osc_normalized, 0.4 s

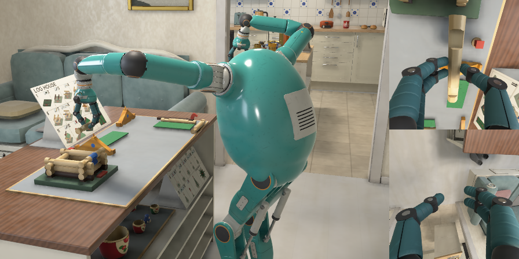R 402 -394 286, 28 -11 -95, 83 52 19, 34, tips 0 -26 145, 12 25 147, -12 25 147. L 440 545 155, 1 0 -100, 90 43 1, 17, tips 0 18 145, 12 -16 146, -12 -16 146. Base. Camera -1025 1526 669, 64 -71 -30, -74 -67 -1

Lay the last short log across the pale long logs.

[0.000, 0.000, 0.000, 0.000, 0.000, 0.000, 0.46, 0.000, 0.000, 0.000, 0.000, 0.000, 0.000, 0.000, 0.000, 0.000, -0.222, 0.549, 0.017, 0.000, 0.000, 0.000, 0.96, 0.000, 0.000, 0.000, 0.000, 0.000, 0.000, 0.000, 0.000, 0.000, 0.000, 0.000, 0.000]
